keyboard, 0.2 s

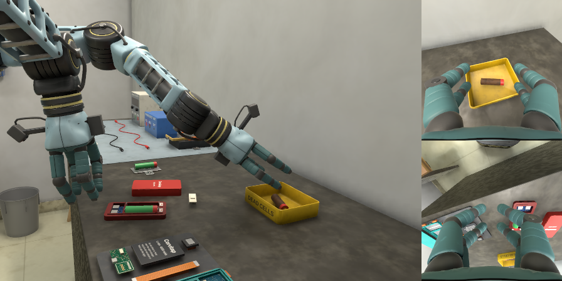R -205 221 504, 17 99 2, -12 0 99, 17, tips 19 -17 131, 19 17 131, -19 17 131, -19 -17 131. L 143 219 654, 82 55 15, 18 -1 -98, 71, tips 19 44 131, 19 -43 131, -19 -46 131, -19 50 131. Base. Camera 1178, 1 24 97, 100 -5 0

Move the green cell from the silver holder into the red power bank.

L> a35 r4 w20 k5 q9 j2 ring 0 -2 0
